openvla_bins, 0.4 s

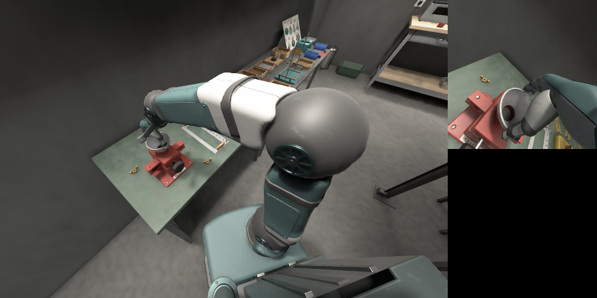R -261 -34 591, 2 60 80, -80 -47 38, 84, tips 16 -2 124, 22 97 125, 4 98 125. Base. Camera 648, 0 -61 -79

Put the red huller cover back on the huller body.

126 129 131 128 128 128 185 128 128 128 128 128 128 128 128 128 128 128 128
